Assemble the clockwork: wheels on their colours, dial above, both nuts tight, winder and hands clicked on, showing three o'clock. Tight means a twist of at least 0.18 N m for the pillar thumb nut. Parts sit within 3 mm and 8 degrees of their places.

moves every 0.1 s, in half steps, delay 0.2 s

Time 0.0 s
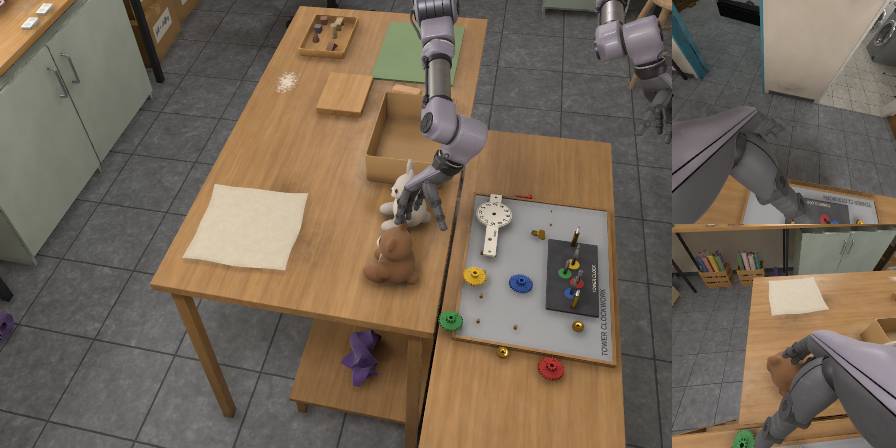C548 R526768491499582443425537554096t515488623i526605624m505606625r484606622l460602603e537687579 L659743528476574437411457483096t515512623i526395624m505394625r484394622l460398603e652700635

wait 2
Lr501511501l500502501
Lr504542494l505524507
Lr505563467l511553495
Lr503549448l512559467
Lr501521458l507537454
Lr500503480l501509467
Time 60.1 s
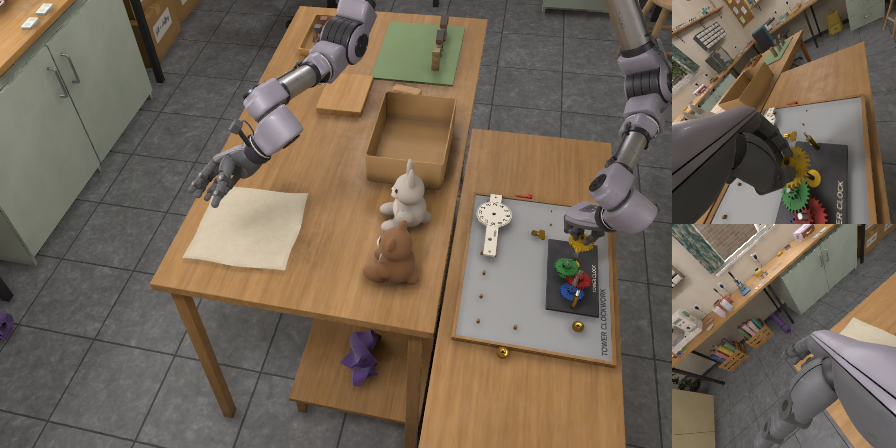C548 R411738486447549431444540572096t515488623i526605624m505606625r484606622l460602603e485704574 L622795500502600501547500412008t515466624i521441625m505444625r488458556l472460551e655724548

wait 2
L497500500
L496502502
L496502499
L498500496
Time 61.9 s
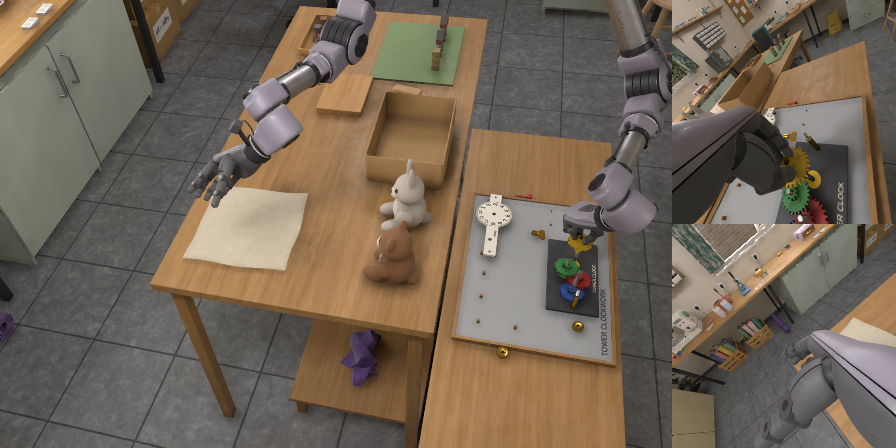C548 R411738486447549431444540572096t515488623i526605624m505606625r484606622l460602603e485704574 L622795500502600501547500412009t514466624i522440625m505443625r488457556l472459551e655724548

hold
hold
hold
hold
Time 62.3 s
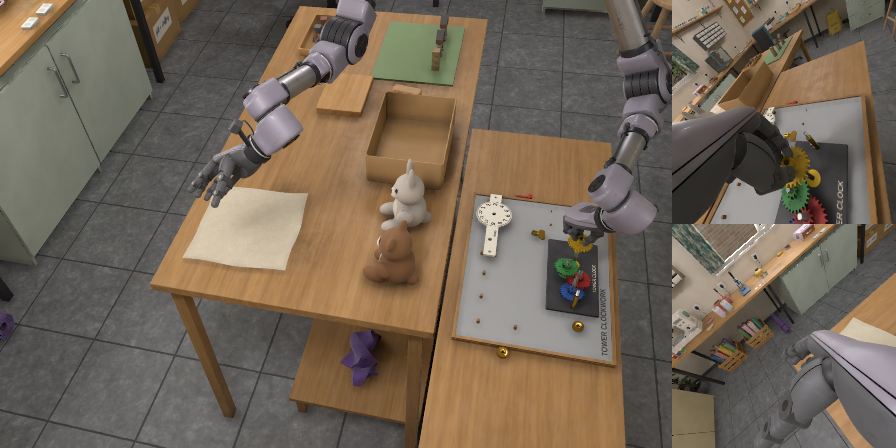C548 R411738486447549431444540572096t515488623i526605624m505606625r484606622l460602603e485704574 L622796500502600501547500412009t514466624i522441625m505443625r488457556l472459551e654724548

hold
L500522500
L500544500
L498552499
L498548499t502487496i499509497m500505498
L500538500
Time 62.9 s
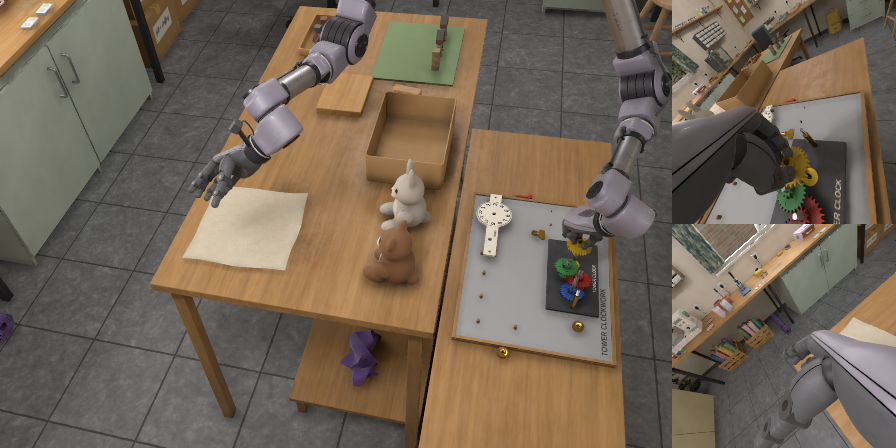C548 R411738486447549431444540572096t515488623i526605624m505606625r484606622l460602603e485704574 L622800500501600501547500412009t514466624i522441625m505443625r488457556l472459551e651726548

L500524500t502485495i499510497m500506498
hold
L500502500t502484495
Lm500506497
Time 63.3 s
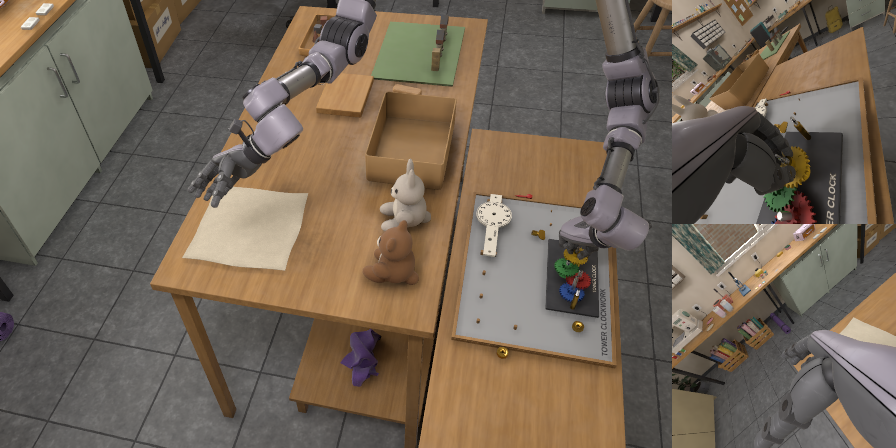C548 R411738486447549431444540572096t515488623i526605624m505606625r484606622l460602603e485704574 L622809500501600501547500412009t514466624i522441625m505443625r488457556l472459551e645728547

hold
Lt502488496i499508497m500505498
Lt501496499i500503499m500502499
Lt500501500i500499500m500499500
hold
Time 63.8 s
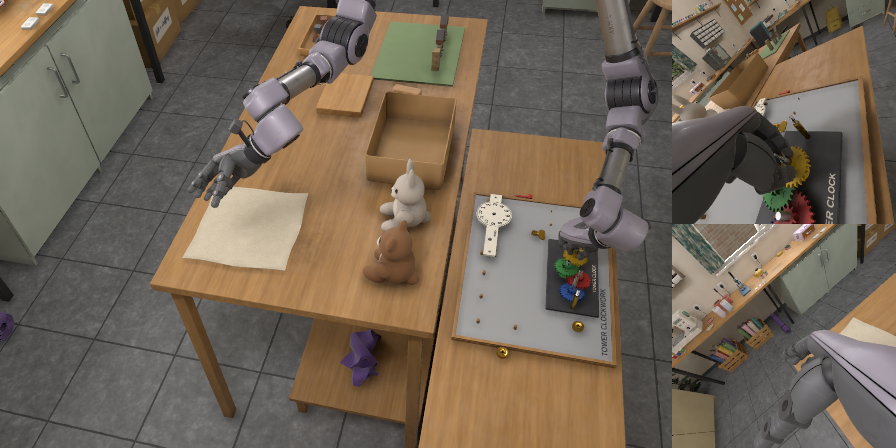C548 R411738486447549431444540572096t515488623i526605624m505606625r484606622l460602603e485704574 L622809500502600501547500412009t514466624i522440625m505443625r488457556l472459551e645728547

Li500499500m500499500
Lt500501500i500499500m500499500
Lt500503500i500497500m500497500
Lt500504500i500496500m500495500
Li500496500
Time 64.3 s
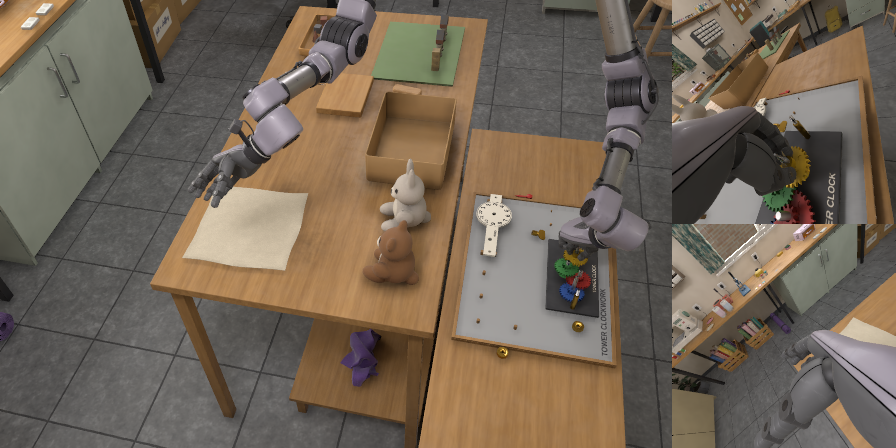C548 R411738486447549431444540572096t515488623i526605624m505606625r484606622l460602603e485704574 L622809500502600501547500412013t514467624i522438626m505441625r488457556l472459551e645728547

Lt500501500i500498500m500497500r500501502l500501502
Lr500502504l500502503
Lr500501505l500501504
Lt501500500r500501504l500501503
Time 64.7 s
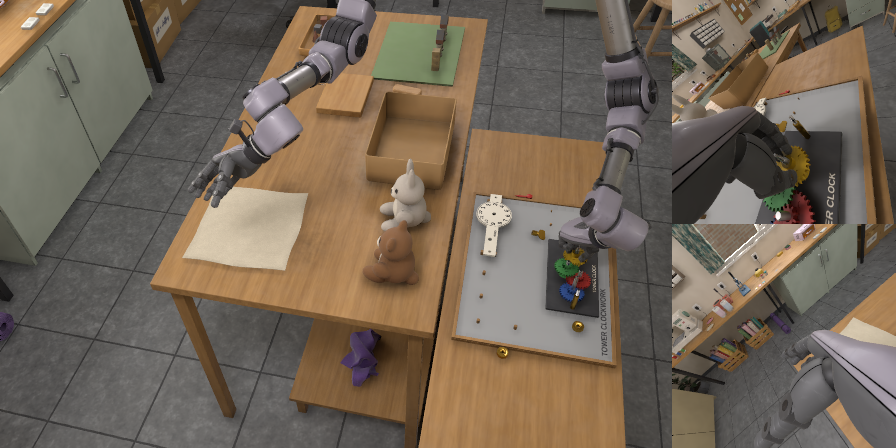C548 R411738486447549431444540572096t515488623i526605624m505606625r484606622l460602603e485704574 L622809500502600501547500412021t514471624i522434626m505436625r488457557l472460551e645728547

hold
hold
L500490500
L500476500
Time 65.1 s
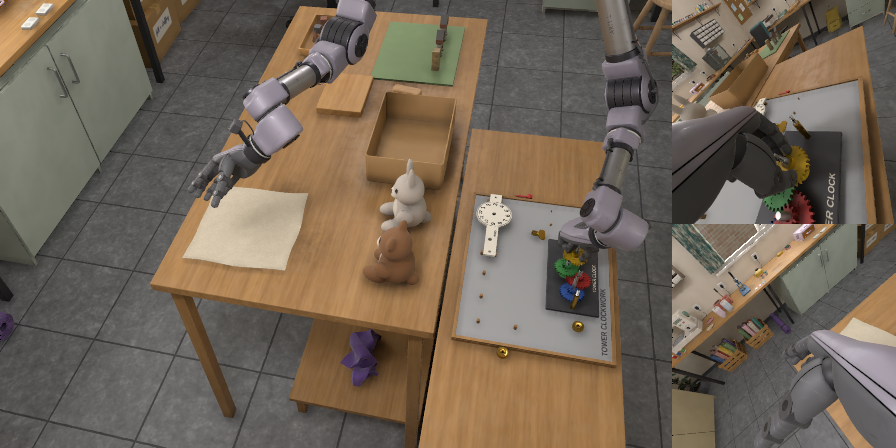C548 R411738486447549431444540572096t515488623i526605624m505606625r484606622l460602603e485704574 L622809500502600501547500412021t515471624i522434626m505435625r489459562l473461556e645728547

L501464498i500501500r500500502l500501502
L499458502499498502500r500501503l500501503
L487452512493490508500
L472452526488480514500r500500502l500500502
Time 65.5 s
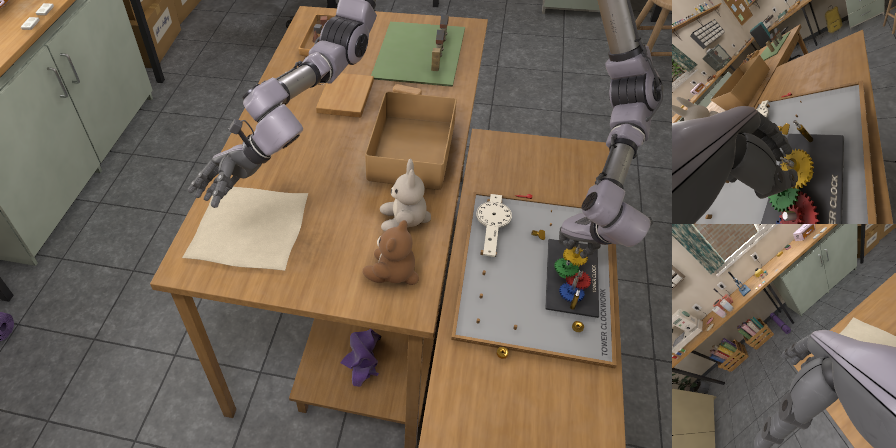C548 R411738486447549431444540572096t515488623i526605624m505606625r484606622l460602603e485704574 L622804499502600501547500412021t515471624i522435626m505435625r489459563l473462556e648727547

L454464544483468520500r500500501
L437482557481462526500
L431496565479458530500
L431504562482456532500
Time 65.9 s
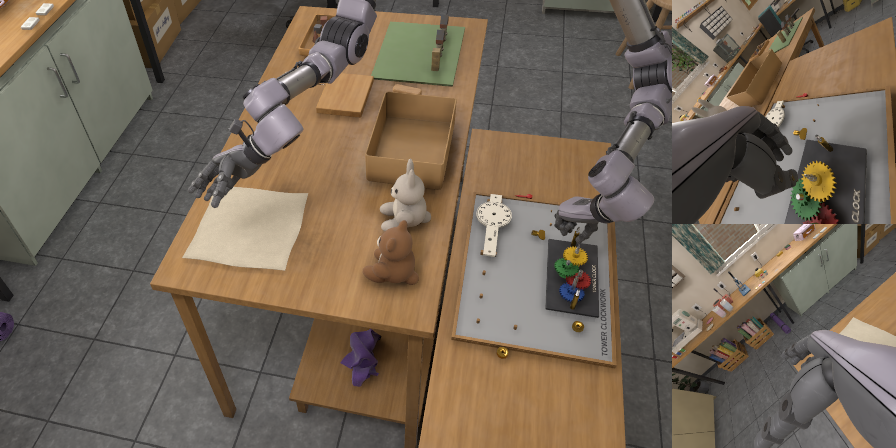C548 R411738486447549431444540572096t515488623i526605624m505606625r484606622l460602603e485704574 L616795504494599491558496419020t515471624i522435626m505435625r489460566l473462559e663721555

L429510560489454531500
L424516561495452527500
L425520559500454521500
L430520553505460515500
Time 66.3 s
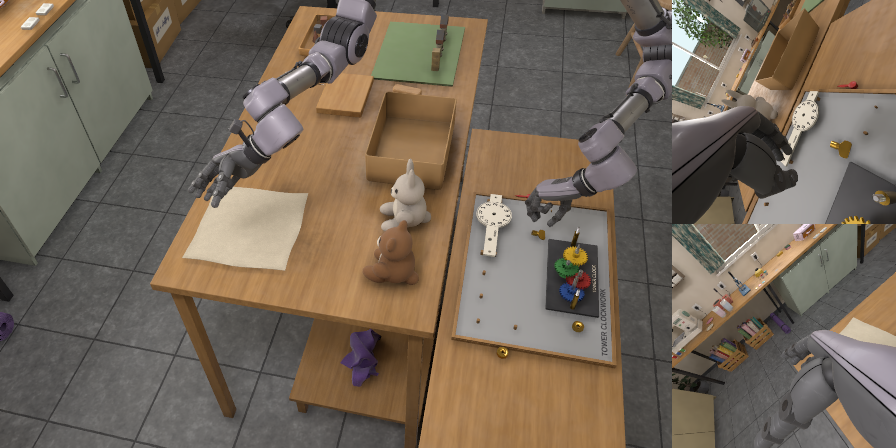C548 R411738486447549431444540572096t515488623i526605624m505606625r484606622l460602603e485704574 L601795516480595475581502441020t515471624i522435626m505435625r489460566l473462559e670718573

L442518542506470511500
L451518535506478508500
L468518522505486504500
L481514513503492503500
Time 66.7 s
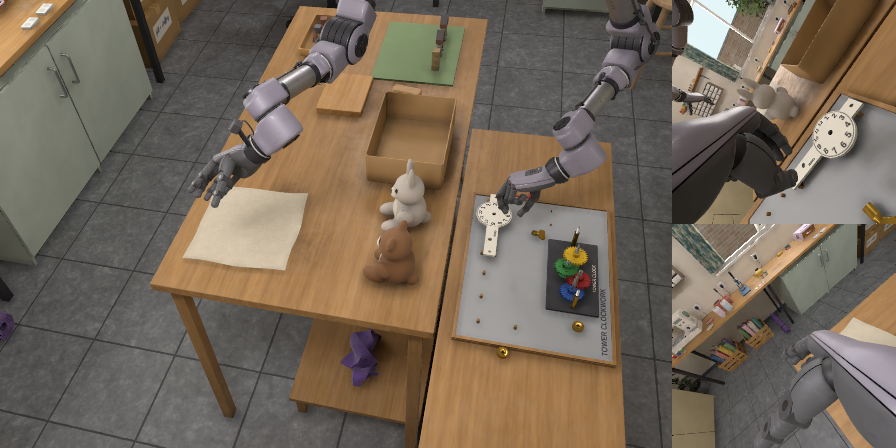C548 R411738486447549431444540572096t515488623i526605624m505606625r484606622l460602603e485704574 L585799527476593471594514468020t515471624i522435626m505435625r489460566l473462559e657725594

L490506505
hold
hold
hold
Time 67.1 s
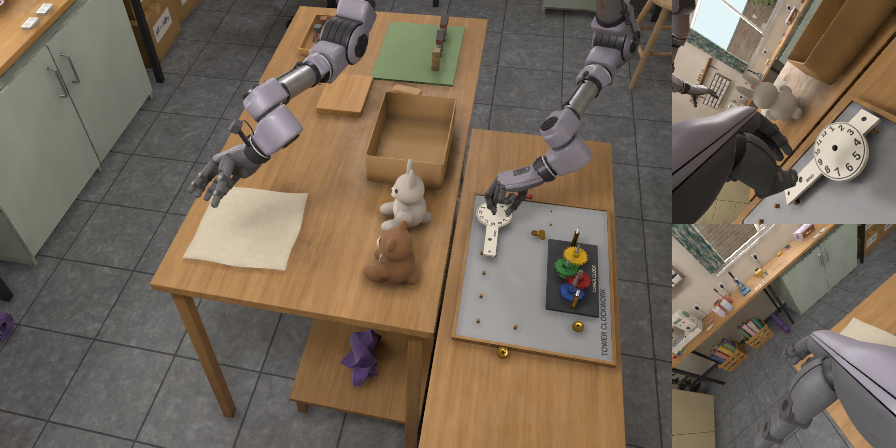C548 R411738486447549431444540572096t515488623i526605624m505606625r484606622l460602603e485704574 L580802531476593471595517475020t515471624i522435626m505435625r489460566l473462559e650727600

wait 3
Lt500504501i500496500m500496500
Lt500507501i501493500m500493500
Lt500510500i501490500m500490500
Lt500508500i501492500m500492500
hold
